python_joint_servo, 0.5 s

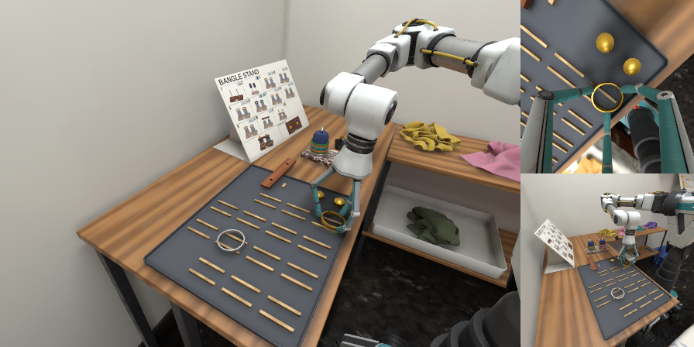R joints 102 52 -106 134 -101 75 73, 355 -122 21, 7 6 -100, -98 -18 -8, 59, tips 0 -36 199, 32 18 199, -31 18 198. Torso joints 251. Camera 270 389 485, 42 -71 -56, -85 -52 1
arm.servo_j([1.777, 0.904, -1.857, 2.335, -1.757, 1.307, 1.267])
arm.gripper.move(0.059)
arm.move_thumb(0.000, -0.036, 0.199)
arm.move_index(0.032, 0.018, 0.199)
arm.move_middle(-0.031, 0.018, 0.198)
torso.move(0.251)

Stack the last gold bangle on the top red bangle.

arm.servo_j([1.856, 1.002, -1.810, 2.350, -1.643, 1.369, 1.166])
arm.gripper.move(0.041)
arm.move_thumb(0.000, -0.027, 0.197)
arm.move_index(0.020, 0.011, 0.197)
arm.move_middle(-0.017, 0.010, 0.196)
